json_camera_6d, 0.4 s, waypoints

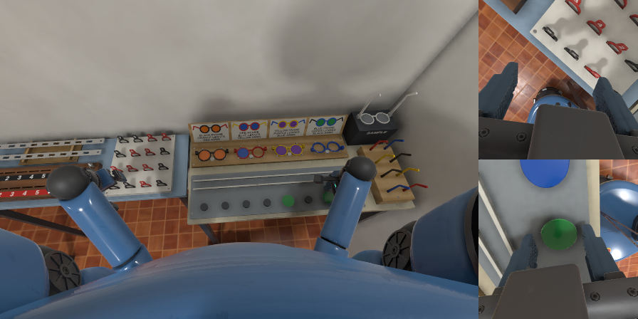R 339 133 802, 0 47 88, 7 88 -47, 57. L -420 86 686, -22 17 96, 81 -51 28, 94. Base. Camera 801, 0 -47 -88
{"right": {"position": [0.339, 0.133, 0.802], "rotation": [0.997, -0.066, 0.032, 0.073, 0.878, -0.473], "gripper": 0.057}, "left": {"position": [-0.420, 0.086, 0.686], "rotation": [-0.538, -0.843, 0.022, 0.813, -0.512, 0.276], "gripper": 0.094}, "base": [0.000, 0.000, 0.000]}

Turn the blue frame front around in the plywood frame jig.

{"right": {"position": [0.342, 0.109, 0.792], "rotation": [0.950, -0.278, 0.145, 0.313, 0.836, -0.450], "gripper": 0.054}, "left": {"position": [-0.420, 0.086, 0.686], "rotation": [-0.538, -0.843, 0.022, 0.813, -0.512, 0.275], "gripper": 0.094}, "base": [0.000, 0.000, 0.000]}
